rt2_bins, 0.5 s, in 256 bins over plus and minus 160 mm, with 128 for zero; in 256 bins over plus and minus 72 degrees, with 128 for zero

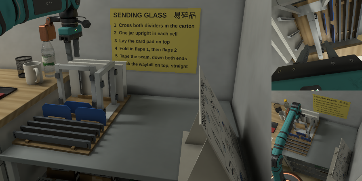R 671 316 259, 0 -1 -100, -91 -42 0, 50. Base. Camera 33 -552 509, 71 60 -36, 64 -77 -2

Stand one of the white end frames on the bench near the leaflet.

0 129 127 127 128 128 128 139 128 128 128
